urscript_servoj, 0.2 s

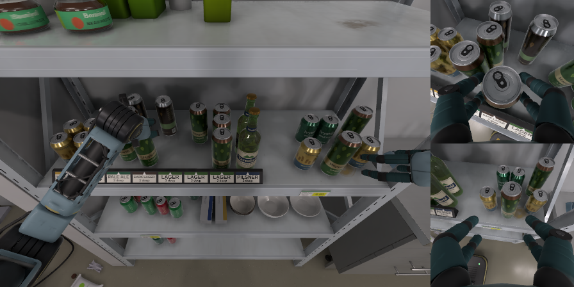R joints -7 35 44 137 60 -99 87, 417 -403 207, 70 9 -71, 14 -99 0, 75, tips 19 -46 131, 19 46 131, -19 46 131, -19 -45 131. L joints 36 30 -29 113 11 -99 139, 581 241 156, 65 23 -72, 34 -94 1, 52, tips 19 34 130, 19 -35 131, -19 -35 131, -19 35 131. Torso joints 934. Base. Head 0 45. Camera 136 -1 556, 70 0 -71, 0 -100 0
servoj([-0.1193, 0.6105, 0.7696, 2.3900, 1.0412, -1.7220, 1.5157]) # right
rq_move(83) # right
set_thumb([0.019, -0.046, 0.131]) # right
set_index([0.019, 0.046, 0.131]) # right
set_middle([-0.019, 0.046, 0.131]) # right
set_ring([-0.019, -0.045, 0.131]) # right
servoj([0.6241, 0.5172, -0.5056, 1.9733, 0.1929, -1.7311, 2.4289]) # left
rq_move(136) # left
set_thumb([0.019, 0.034, 0.130]) # left
set_index([0.019, -0.035, 0.131]) # left
set_middle([-0.019, -0.035, 0.131]) # left
set_ring([-0.019, 0.035, 0.131]) # left
set_torso([0.934])
set_base([0.000, 0.000, 0.0000])
set_head([-0.0006, 0.7865])

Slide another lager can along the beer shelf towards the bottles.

servoj([-0.1207, 0.6090, 0.7717, 2.3906, 1.0417, -1.7219, 1.5140]) # right
set_index([0.019, 0.045, 0.131]) # right
servoj([0.6243, 0.5161, -0.5077, 1.9831, 0.2104, -1.7218, 2.4066]) # left
rq_move(170) # left
set_thumb([0.019, 0.016, 0.126]) # left
set_index([0.019, -0.006, 0.124]) # left
set_middle([-0.019, -0.007, 0.123]) # left
set_ring([-0.019, 0.007, 0.123]) # left
set_base([0.000, 0.000, 0.0003])
set_head([0.0006, 0.7861])
